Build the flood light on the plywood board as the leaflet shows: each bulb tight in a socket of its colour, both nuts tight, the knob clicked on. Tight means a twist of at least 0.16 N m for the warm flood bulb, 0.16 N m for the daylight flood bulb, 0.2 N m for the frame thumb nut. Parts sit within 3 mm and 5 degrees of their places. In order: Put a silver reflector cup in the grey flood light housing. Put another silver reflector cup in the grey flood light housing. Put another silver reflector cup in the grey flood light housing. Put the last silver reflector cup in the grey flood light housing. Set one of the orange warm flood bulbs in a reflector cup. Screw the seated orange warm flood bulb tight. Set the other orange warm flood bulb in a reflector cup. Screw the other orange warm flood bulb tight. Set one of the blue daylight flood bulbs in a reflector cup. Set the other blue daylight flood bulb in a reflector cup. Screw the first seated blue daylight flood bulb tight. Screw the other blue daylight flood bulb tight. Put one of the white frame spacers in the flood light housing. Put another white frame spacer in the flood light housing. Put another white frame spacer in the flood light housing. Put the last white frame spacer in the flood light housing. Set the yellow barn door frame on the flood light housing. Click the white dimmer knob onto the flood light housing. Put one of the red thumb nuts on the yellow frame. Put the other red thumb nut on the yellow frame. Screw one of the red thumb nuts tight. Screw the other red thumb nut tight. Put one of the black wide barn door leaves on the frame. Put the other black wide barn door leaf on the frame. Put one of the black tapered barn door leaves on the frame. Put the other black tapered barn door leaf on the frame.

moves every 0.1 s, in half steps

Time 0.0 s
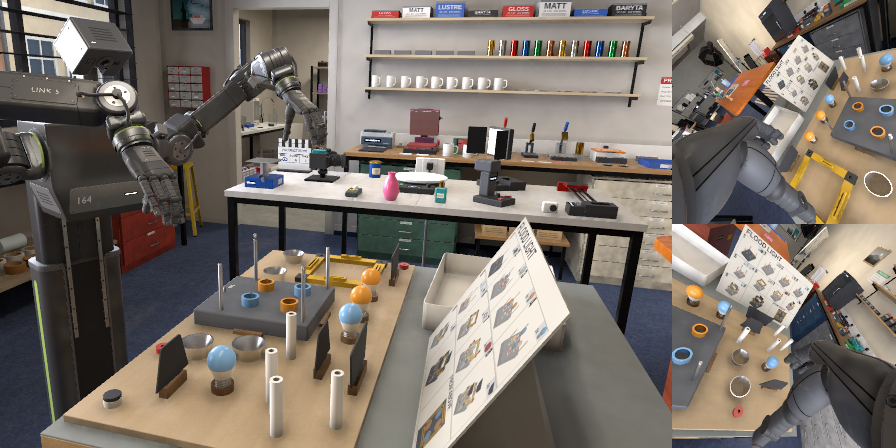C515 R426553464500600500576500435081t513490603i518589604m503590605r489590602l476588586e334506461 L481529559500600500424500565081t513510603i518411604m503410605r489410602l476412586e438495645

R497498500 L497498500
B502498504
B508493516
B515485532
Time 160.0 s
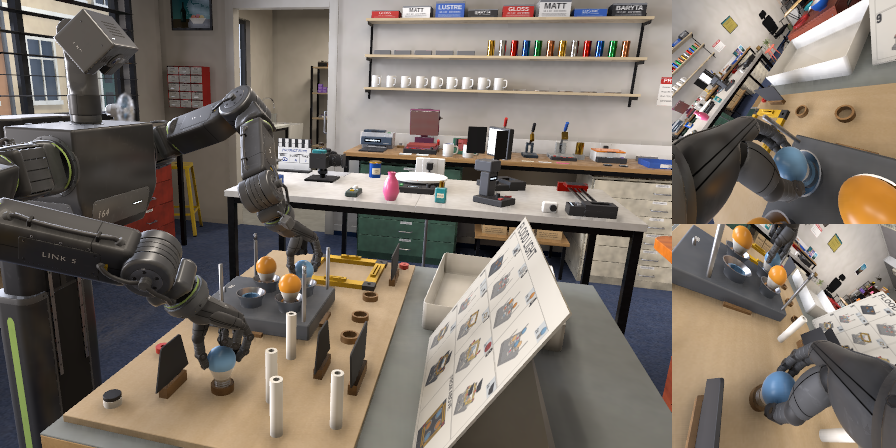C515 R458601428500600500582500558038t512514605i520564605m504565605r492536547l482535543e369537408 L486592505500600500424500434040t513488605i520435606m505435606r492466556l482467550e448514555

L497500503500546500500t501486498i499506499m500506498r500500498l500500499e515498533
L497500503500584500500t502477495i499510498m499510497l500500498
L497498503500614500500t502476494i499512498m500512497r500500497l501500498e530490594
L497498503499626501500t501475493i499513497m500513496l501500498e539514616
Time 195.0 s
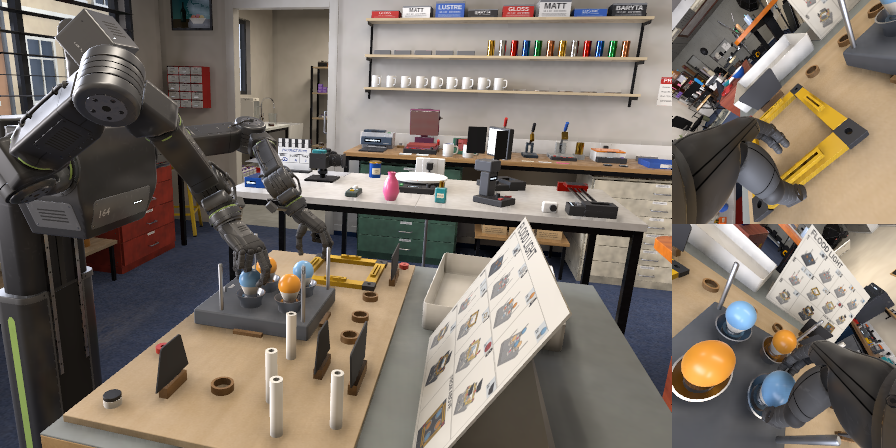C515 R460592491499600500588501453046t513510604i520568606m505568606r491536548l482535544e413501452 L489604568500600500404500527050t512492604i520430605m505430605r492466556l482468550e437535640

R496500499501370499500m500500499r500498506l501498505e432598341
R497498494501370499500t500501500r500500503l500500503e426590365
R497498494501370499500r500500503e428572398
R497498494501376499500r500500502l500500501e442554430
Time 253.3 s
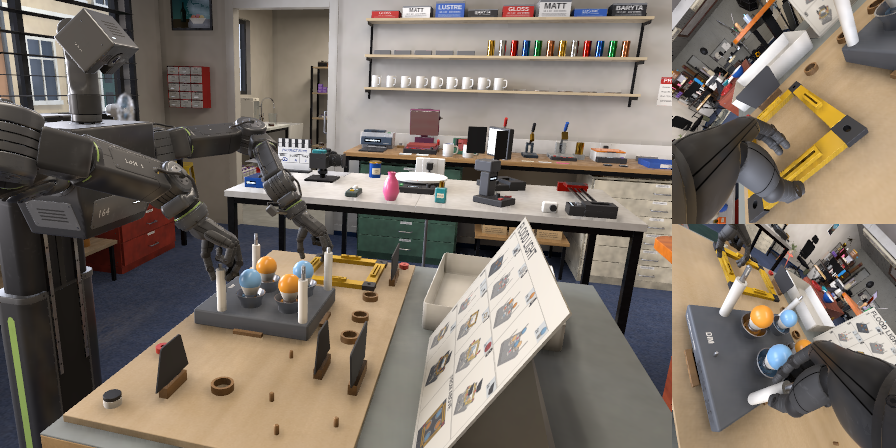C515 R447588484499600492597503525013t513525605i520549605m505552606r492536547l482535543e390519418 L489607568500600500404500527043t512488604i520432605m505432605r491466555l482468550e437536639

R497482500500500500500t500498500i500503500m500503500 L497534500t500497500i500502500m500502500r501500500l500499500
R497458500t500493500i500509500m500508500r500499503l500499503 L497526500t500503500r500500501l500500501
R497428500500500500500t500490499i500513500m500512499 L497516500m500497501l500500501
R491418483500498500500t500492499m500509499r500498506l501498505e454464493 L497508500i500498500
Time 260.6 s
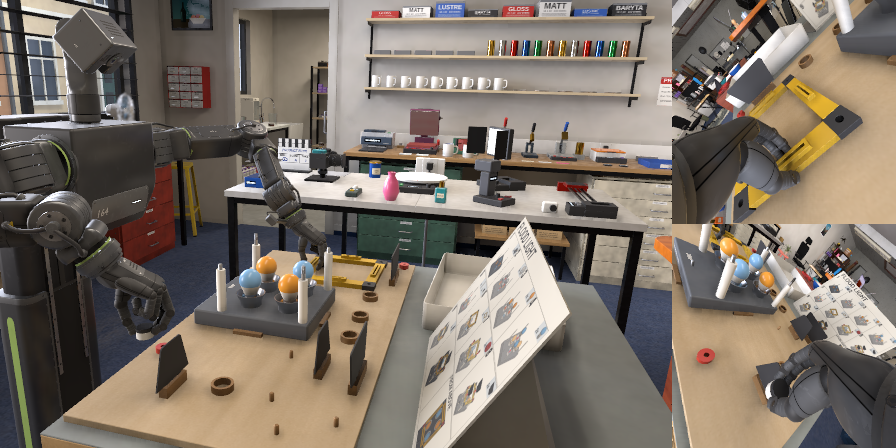C515 R431588430499600499597501526019t513522604i519553605m505554605r492533549l482533544e337542409 L489612568500600500404500528020t513476605i519443605m504443605r491465547l482465543e439538638

R593470603
R594470604r499501499l500501499e633450490
R593472606e634446499
R589470607e636444512
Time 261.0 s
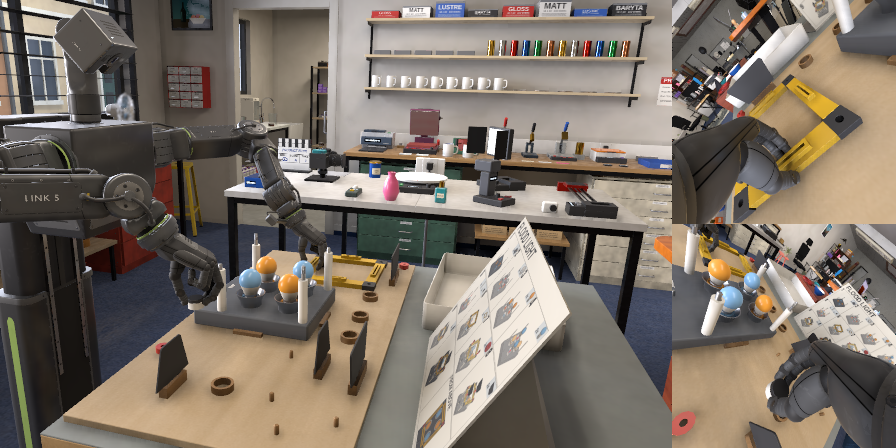C515 R446584448499600500597501526019t513522604i519553605m505554605r492535548l482535543e358534407 L489612568500600500404500528020t513476605i519443605m504443605r491465547l482465543e438538638

R578470613e630448522
R561468622r500501499e621452531 Lt502472488i499513496r500499500
R536468629e605456535
R509468634
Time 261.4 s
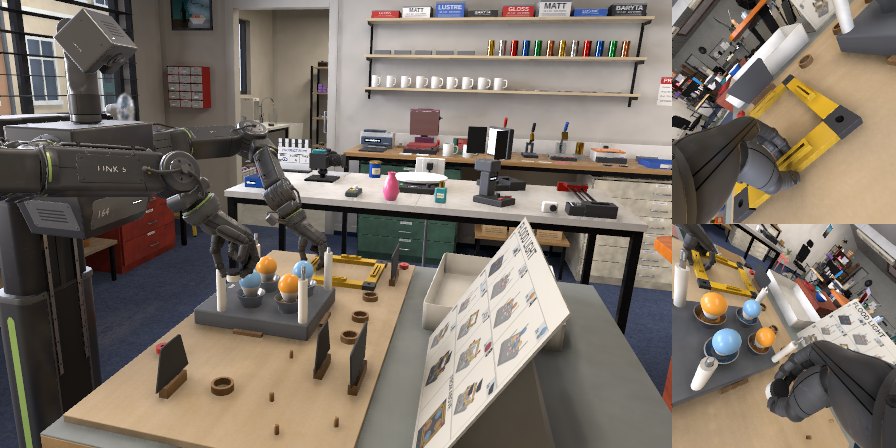C515 R457579465499600499597501526019t513522604i519553605m505554605r491535547l482535543e379526412 L489612568500600500404500528020t513476605i519443605m504443605r491465547l482465543e438538639

R482468634
R461470630
R448478626
R442488624e570462551
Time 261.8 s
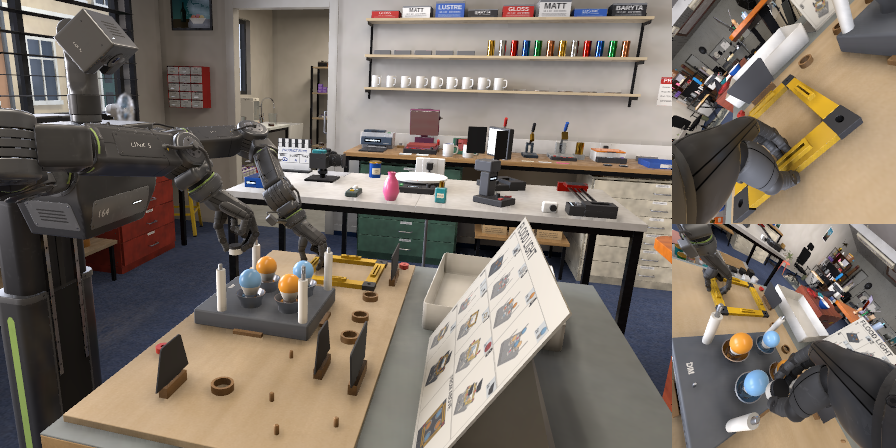C515 R454574486500600499597500526019t513522604i519553605m505554605r491536547l482535543e391520419 L489612568500600500404500527020t513476605i519443605m504443605r491464547l482465543e438538639

R446514611
R456550588
R470582559
R481604532
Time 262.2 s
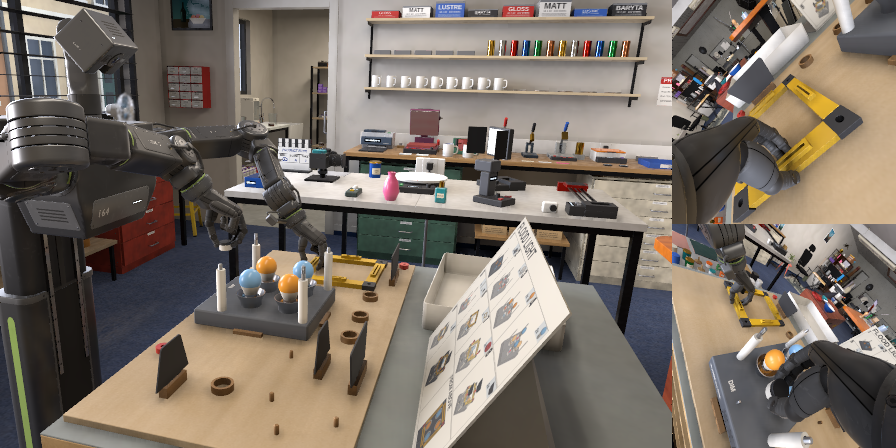C515 R445580505500600499597500526019t513522604i519553605m505554605r491536547l482535543e403519427 L489612568500600500404500527020t513476605i519443605m504443605r491464547l482465543e438538639

R491602513e536562511
R494586503e523554508
R497562500
R497540500
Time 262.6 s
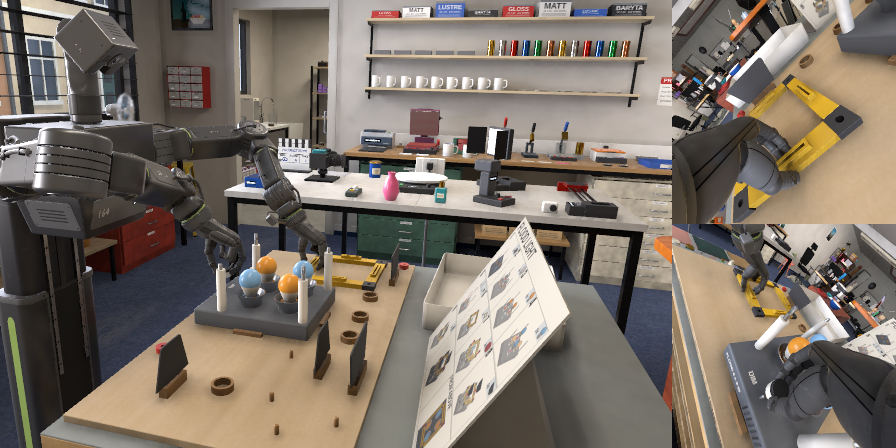C515 R444595506500600500597501526019t513522604i519553605m505554605r491536547l482535543e408528429 L489612568500600500404500527020t513476605i519443605m504443605r491464547l482465543e438538639

R497522500
hold
hold
hold
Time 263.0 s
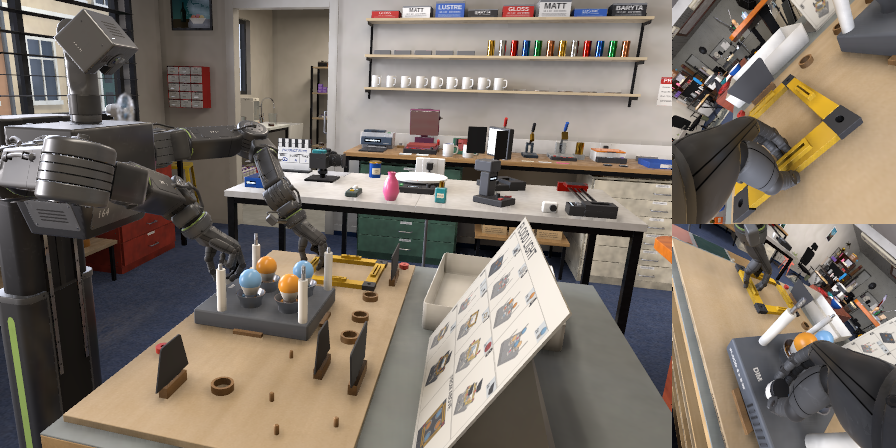C515 R444598506500600500596500526019t513522604i519553605m505554605r491536547l482535543e409530429 L489612568500600500404500527020t513476605i519443605m504443605r491464547l482465543e438538639

R500500500
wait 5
R497500500
R496500499t501517495i500492498r500501500
hold
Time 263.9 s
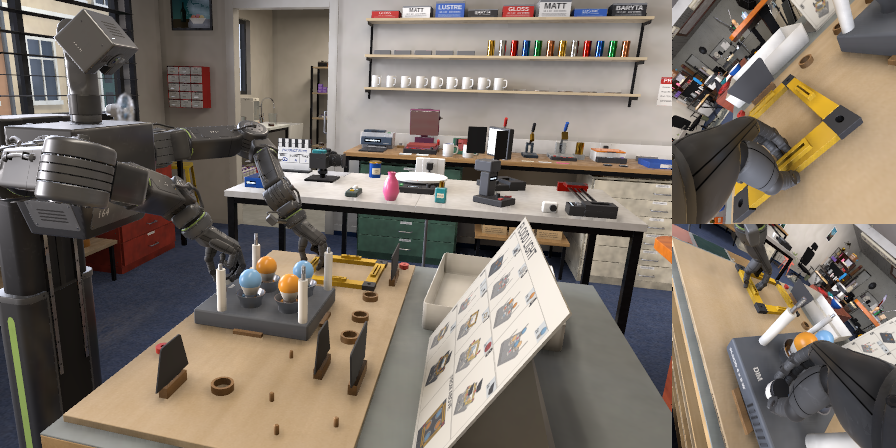C515 R444598506500600500597500526019t513522604i520553605m505554605r492536547l482535543e409530429 L489612568500600500404500527020t513476605i519443605m504443605r491464547l482465543e438538639

hold
hold
R500502500500500503500
R501504501502500504500
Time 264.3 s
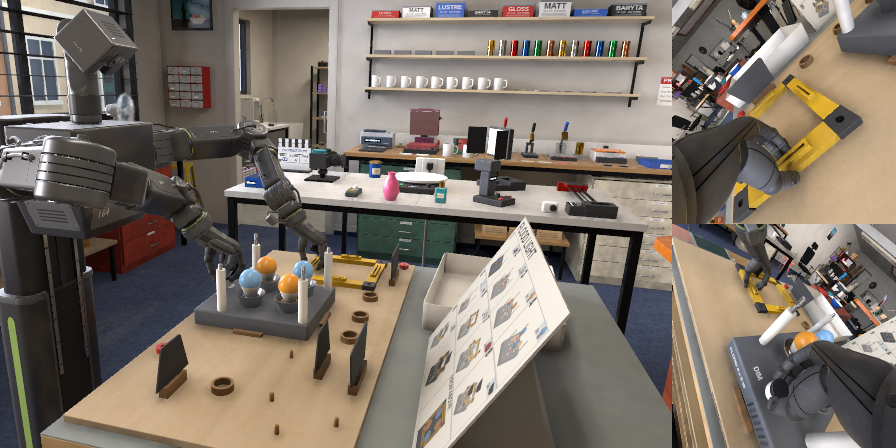C515 R444598506499600500597501526019t512522604i521553605m505554605r492536547l482535543e408531429 L489612568500600500404500527020t513476605i519443605m504443605r491464547l482465543e438538639

R501506501500500506500
R501504501502500504500
R500502500502500504500 Lt501472489i499513496m500513495
R500502500
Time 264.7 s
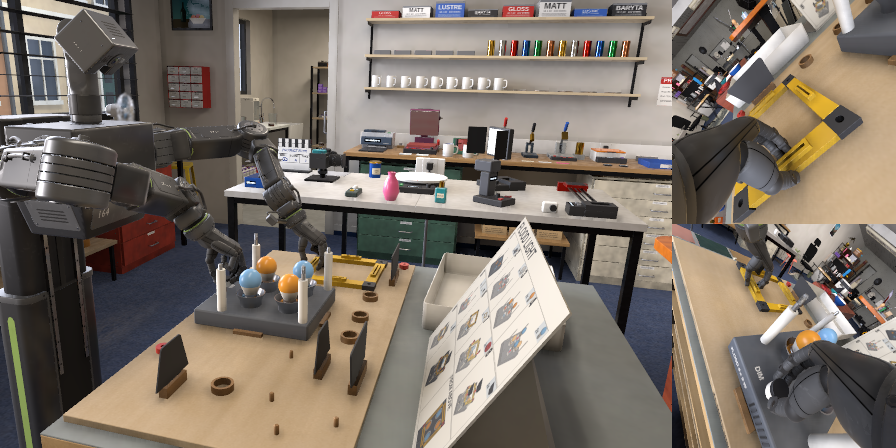C515 R444599506496600501596504526019t512522604i521553605m505554605r492536547l482535543e409531429 L489612568500600500404500527020t513476605i520443605m505443605r491464547l482465543e438538639

hold
hold
Rt503517495
hold
hold
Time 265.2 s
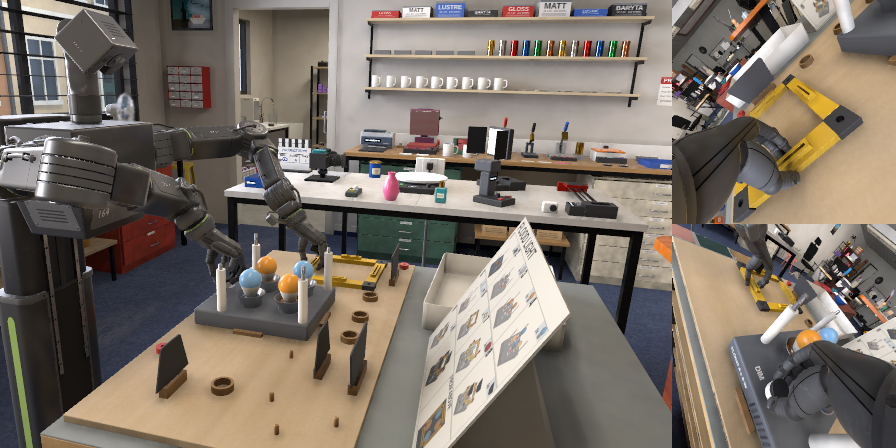C515 R444599506496600501596504526019t513522604i521553605m505554605r492536547l482535543e409531429 L489612568500600500404500527020t513476605i520443605m505443605r491464547l482465543e438538639

hold
R497500500
R497506500
R497510500
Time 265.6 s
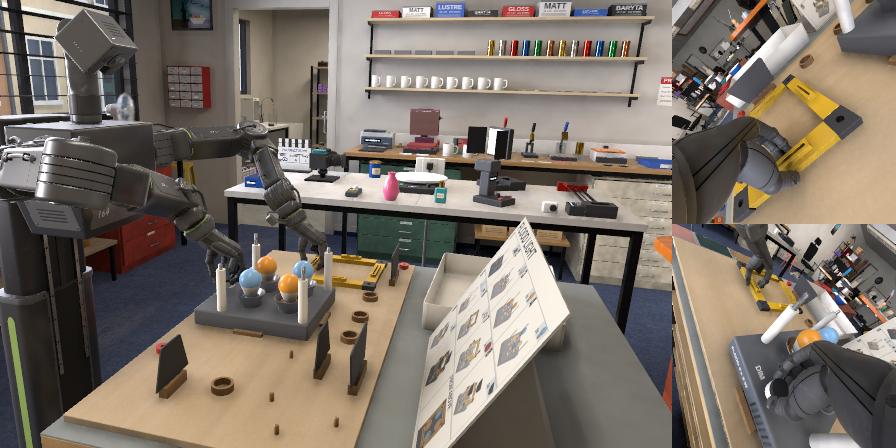C515 R444600506496600501596504526019t514522604i521553605m505554605r492536547l482535543e409531429 L489612568500600500404500527020t513476605i520443605m505443605r491464547l482465543e438538639

R499512499
R499510499
R499508499
R499506501
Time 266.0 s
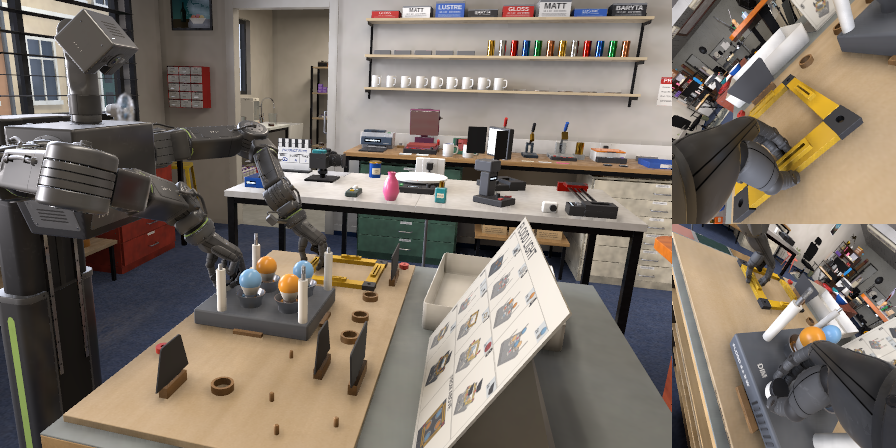C515 R444601506496600501596504526019t514522604i521553605m505554605r492536547l482535543e409532429 L489612568500600500404500527020t513476605i520443605m505443605r491464547l482465543e438538639

hold
hold
hold
R497498500500498500500t501513496i498494498m499495498
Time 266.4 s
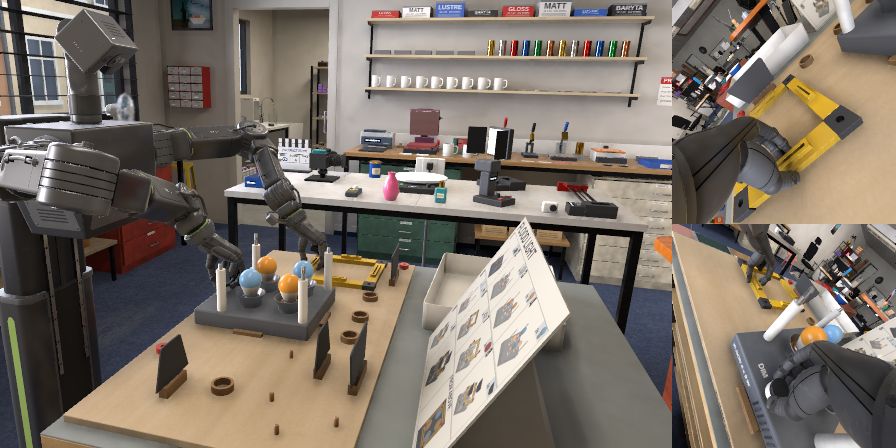C515 R444602506496600501596504526019t514522604i521553605m505554605r492536547l482535543e409533429 L489612568500600500404500527020t513476605i520443605m505443605r491464547l482465543e438538639

Rt500504499i499498499m500498499
Rt500499500i500501500m500501500
Rt500499500i501501500
R497492500500502497500t500498500i501502500m500502500
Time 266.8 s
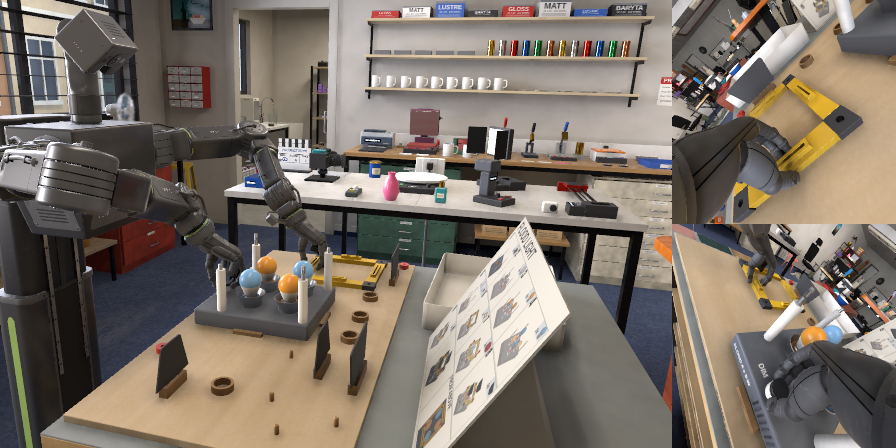C515 R444602506496600501596504527023t513520604i521555606m505555605r492536547l482535543e409533429 L489612568500600500404500527020t513476605i520443605m505443605r491464547l482465543e438538639

R496484502500502494500t500498500i500502500m500502500
R494480500498502493500t500495500i500506500m500505500r500499501l500500501
R494480500498500493500t500497500i499505500r500500503l501498502
Rt500499500r500499504l500499504
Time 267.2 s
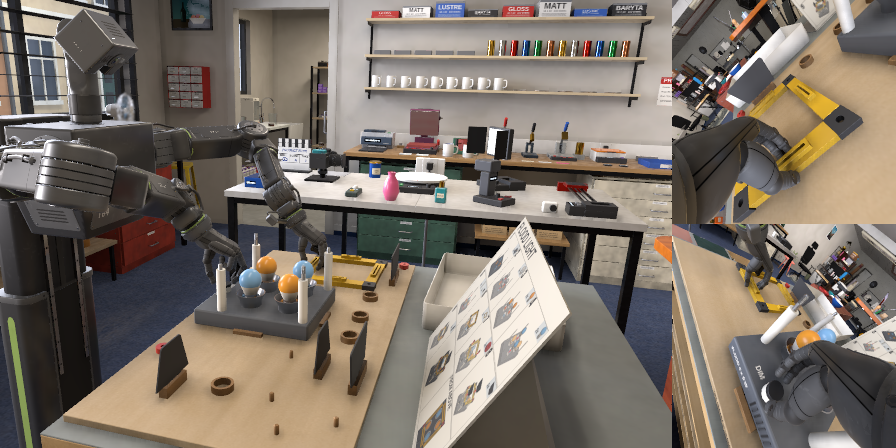C515 R443599506499600500597501526031t513517604i521560606m505560605r492536549l482534544e409532429 L489612568500600500404500527020t513476605i520443605m505443605r491464547l482465543e438538639

Rr500497504l500499503
Rm500501500r500498504
Rr500499504l500500503
Rt499500500
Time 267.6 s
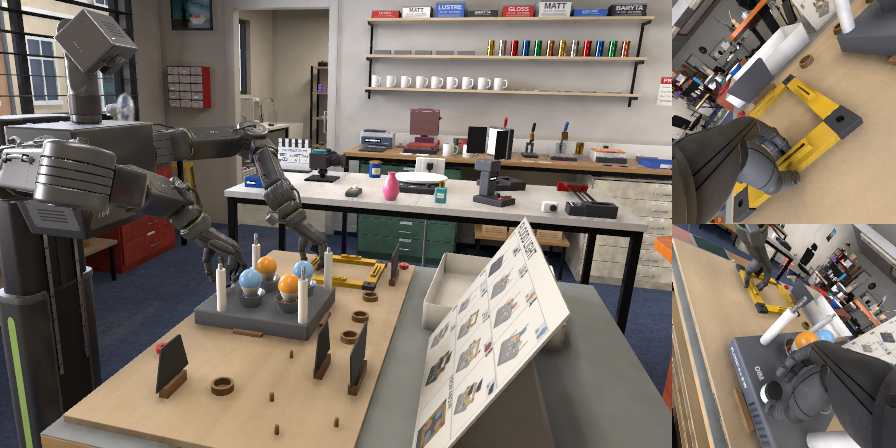C515 R443598506500600500596500526031t513517604i520561605m505561605r492534554l482533548e408532429 L489612568500600500404500527020t513476605i520443605m505443605r491464547l482465543e438538639

hold
Rt499505500i500494500m500495500r500500501l501500502
R500498500500498500500
Rt500504500i500494500m500495500
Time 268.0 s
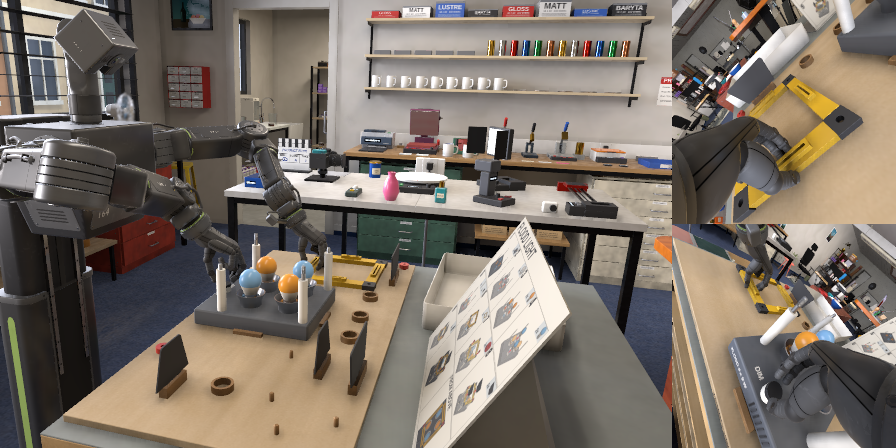C515 R443598506500600500596500527023t512521604i520556606m505557605r492534555l482533550e408531429 L489612568500600500404500527020t513476605i520443605m505443605r491464547l482465543e438538639

R500498500500500500500t500504500i500494500m500495500
R497500500t500503500i500494500m500495500
R497500500500500500500t500503500i500494500m500495500
R497500500500498500500t500504500i500495500m500495500
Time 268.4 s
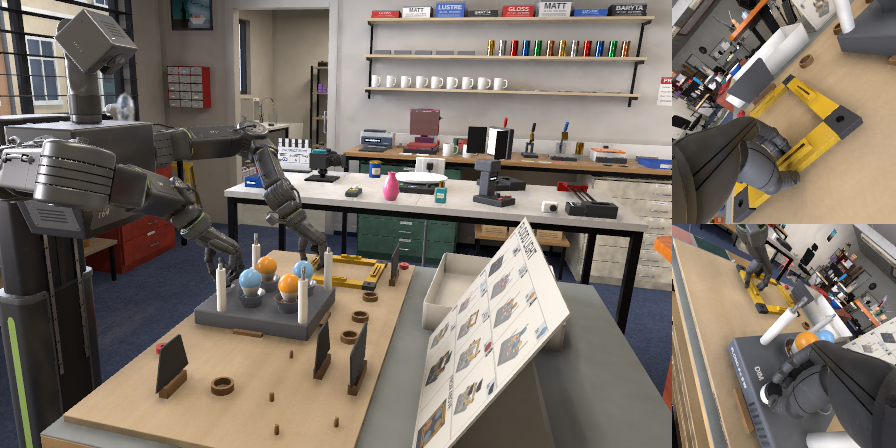C515 R443598506500600500596500527014t512524604i520549606m505552605r492534555l482533550e408531429 L489612568500600500404500527020t513476605i520443605m505443605r491464547l482465543e438538639

Rm500495500
Rt500504500
Rt500504500
Rt500504500
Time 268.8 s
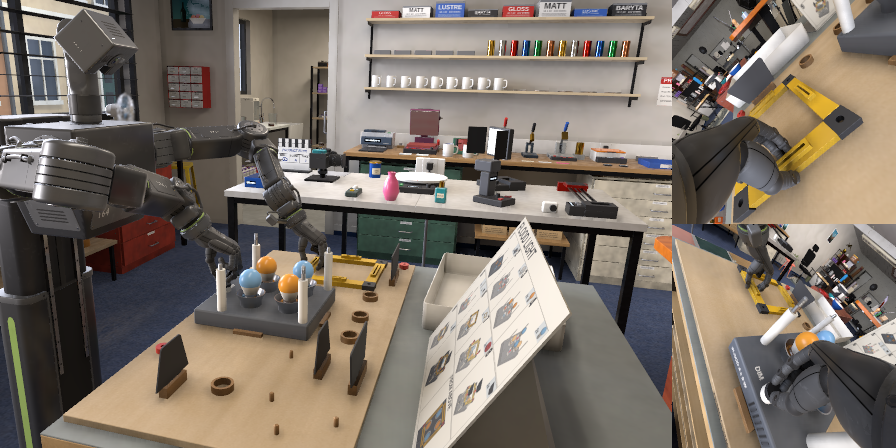C515 R443598506500600500596500527006t513529604i520547606m505547605r492534555l482533550e408531428 L489612568500600500404500527020t513476605i520443605m505443605r491464547l482465543e438538639

Rt500503499i499498499m500498499
Rt500501500i500500499m500499500
R499504501t500501500m500501500
R499510501m500501501e504502504
R499516501m500501500e506506505
